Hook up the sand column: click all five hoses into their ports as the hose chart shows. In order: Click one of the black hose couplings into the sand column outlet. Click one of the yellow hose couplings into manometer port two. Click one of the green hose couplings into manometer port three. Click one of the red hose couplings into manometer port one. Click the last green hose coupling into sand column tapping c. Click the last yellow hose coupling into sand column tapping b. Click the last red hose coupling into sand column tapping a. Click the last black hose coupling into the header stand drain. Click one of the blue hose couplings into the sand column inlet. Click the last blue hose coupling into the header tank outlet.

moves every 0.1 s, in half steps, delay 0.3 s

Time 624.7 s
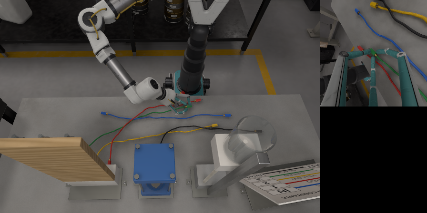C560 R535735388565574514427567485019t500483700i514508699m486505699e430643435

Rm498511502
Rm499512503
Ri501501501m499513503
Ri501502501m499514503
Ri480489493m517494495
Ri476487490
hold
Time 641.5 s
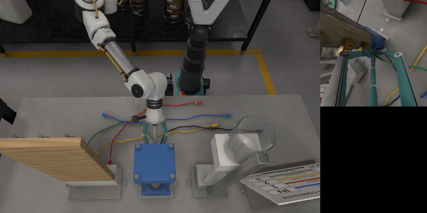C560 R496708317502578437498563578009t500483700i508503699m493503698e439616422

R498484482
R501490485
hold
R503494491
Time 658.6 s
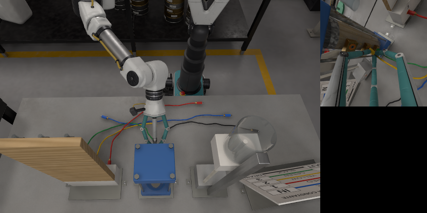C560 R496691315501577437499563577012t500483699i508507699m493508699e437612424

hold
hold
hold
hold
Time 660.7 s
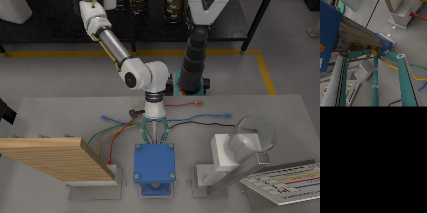C560 R496688312501578438498563578020t500483699i508514699m493514699e439611422

R501508510
R501510516
R500508519
R501504516
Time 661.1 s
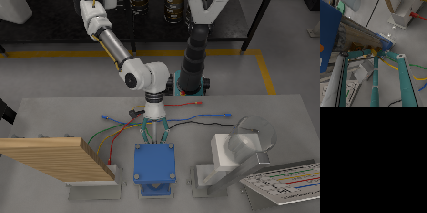C560 R496689312501578437498563578018t500483699i508513699m493513699e439611423

Ri488497496m512496496
Ri488499496m512499496
Ri488501496m512500496
hold
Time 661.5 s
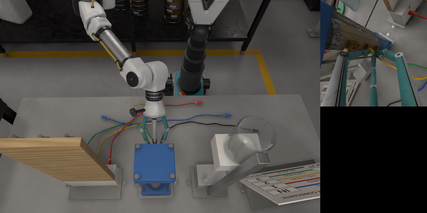C560 R496691314501577436498564577009t500483699i508504698m493504699e437611424

hold
Ri508506501m492506501
Ri509507502m490507501
R502490506i510507502m490508501
R504482505i503502501m496502501
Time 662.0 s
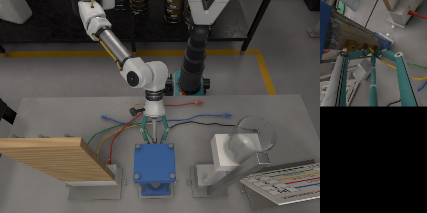C560 R496691314501577436498564577009t500483699i508503698m493503699e437612424

R502462514i499499500m501499500
R505446530500498500500m503498500
R517448560500484500500
R531466584500470500500i499499500e457496556
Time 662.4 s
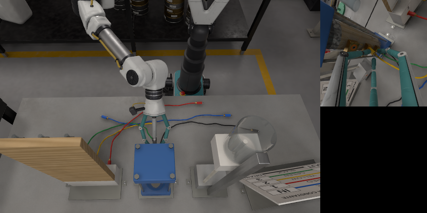C560 R496689315501577436499564577023t500483699i516510700m484510700e436611425

R541496596500460500500e452510561
R546518592498456501500e459514555
R550536585500454500500
R551540580499452498500
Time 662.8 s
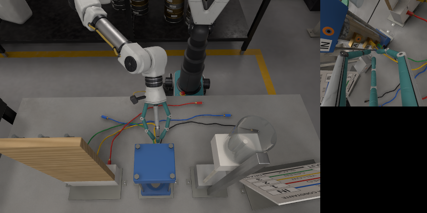C560 R499682325508577436491564576020t500483699i514509700m486509700e432609431

R550544578499452498500
R551544580499452498500
R552546578499452498500
R552546578499452498500
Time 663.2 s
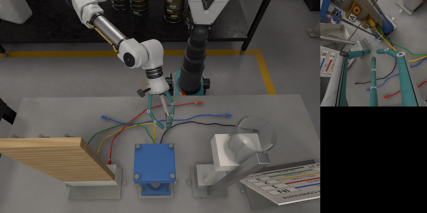C560 R509689341526576441469565570020t500483699i514508700m486508700e425613440

R552546578499452498500
R552546576499452498500
R552548578499452498500e494530513
R552550578499452498500e496528508
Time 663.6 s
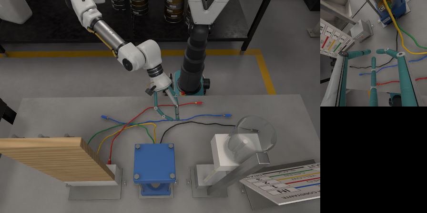C560 R518696352540576449453565560020t500483699i514508700m486508700e423617443

R552548578499454498500e497532505
R554548575497454499500e499540503
R554548575499452498500e501540497
R555548575499452498500
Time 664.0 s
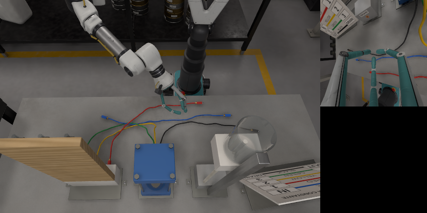C560 R528706367554576463438565543020t500483699i514508700m486509700e422623445

R555548575499452498500
R555552575499452498500
R552562571499454498500
R549572566499458498500
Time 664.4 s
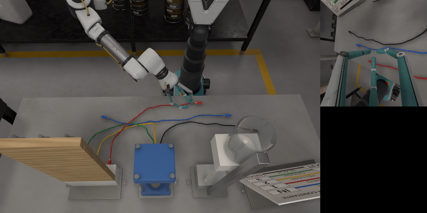C560 R536713379562575477430566527020t500483699i514508700m486509700e422627444

R537562551499470498500
R526546536499480498500
R515526520
R508514512500494500500
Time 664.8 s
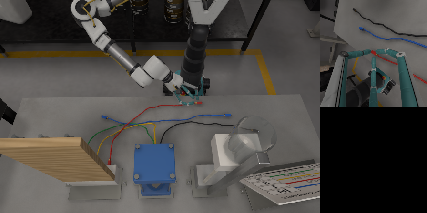C560 R545725392567574495426567507020t500483699i514508700m486509700e426637439

hold
R503502503
hold
hold
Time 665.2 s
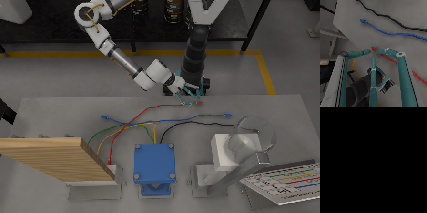C560 R547729395567574498426567503020t500483699i514508700m486509700e428640438

hold
R511512494500492500500
R520524489500486500500
R520532489
R513530496
R506524500498498501500
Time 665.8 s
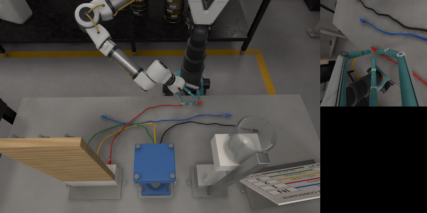C560 R547729395567574499426567502020t500483699i514508700m486508700e428640437

R503518503
hold
hold
hold
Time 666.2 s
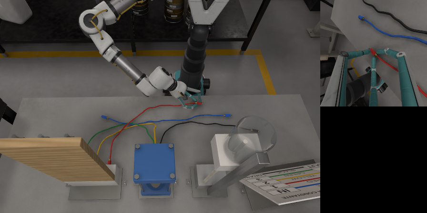C560 R549735394567574502426567498020t500483699i514508700m486508700e431645434

Ri487494497m514494497
Ri477489492m523489492
Ri480491493m519491493
Ri483495494m517495494
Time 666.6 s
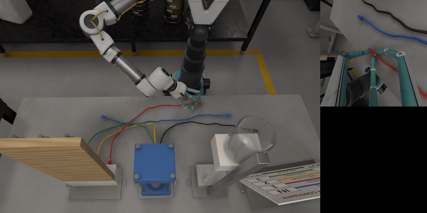C560 R549736394567574502426567498018t500483699i513506699m486506699e431645434

Ri484499495m516499495
hold
hold
Ri484498494
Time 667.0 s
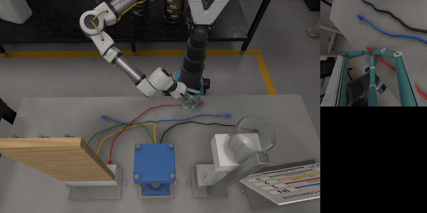C560 R549736394567574502426567498009t500483700i508500698m492500698e431645434

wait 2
R501482502e496488501
R499462498500502500500
R484432482500514500500
R468414466500526500500
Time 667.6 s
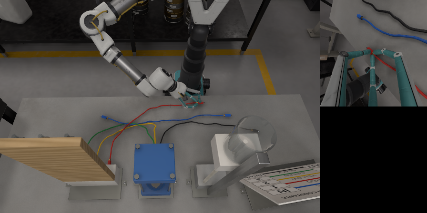C560 R549736394567574502426567498009t500483699i508500698m492501698e431645434

R454412450500538500500
R448420443500544500500
R446428437500548500500
R446432435500548500500
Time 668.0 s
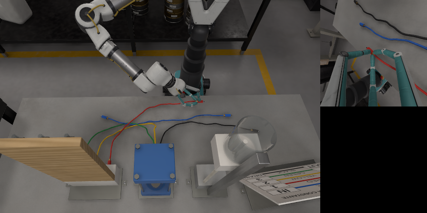C560 R546726390567574496426567505009t500483699i508500698m492501698e429639436

R446432437500548500500e477450535
R446434437501548502500e482452529
R446434437501548502500e485454526
R448434437501548502500
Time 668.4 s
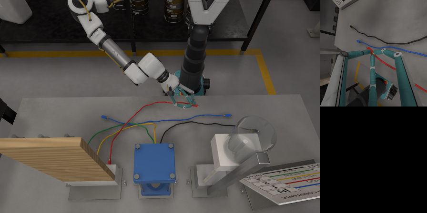C560 R536714378563574478430567524009t500483699i508500698m492501698e423631443

R448434435500550500500
R448434435500550500500
R448434435498550501500
R448432435499548503500
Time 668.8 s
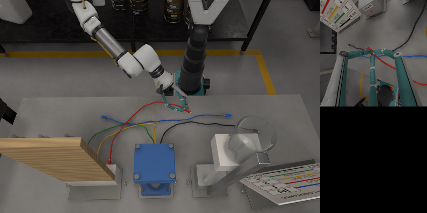C560 R525702364553575460441567545009t500483699i508500698m492501698e421622447

R450432434499550503500
R449432432501550502500e509464489
R449434432500550500500e510464486
R449434432500550500500
